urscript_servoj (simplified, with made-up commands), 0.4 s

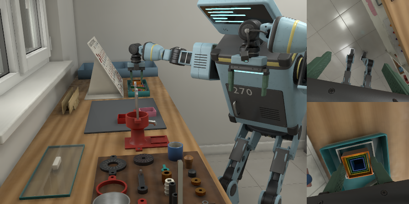R joints -50 57 98 48 76 -98 59, -39 -850 887, 0 0 -100, -71 71 0, 53. L joints 145 30 -85 109 115 -98 82, 421 99 1051, 0 0 -100, 0 -100 0, 110. Torso joints 347. Base. Camera 1476 542 1328, -74 -61 -28, -63 77 -2
right: servoj([-0.8750, 0.9915, 1.7135, 0.8362, 1.3319, -1.7115, 1.0216])
right: rq_move(133)
left: servoj([2.5274, 0.5290, -1.4900, 1.9085, 2.0063, -1.7157, 1.4284])
left: rq_move(0)
set_torso([0.347])
set_base([0.000, 0.000, 0.0000])

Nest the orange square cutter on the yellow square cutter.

right: servoj([-0.8577, 0.9892, 1.6918, 0.8371, 1.3297, -1.6998, 1.0219])
right: rq_move(144)
set_base([0.000, 0.000, -0.0001])
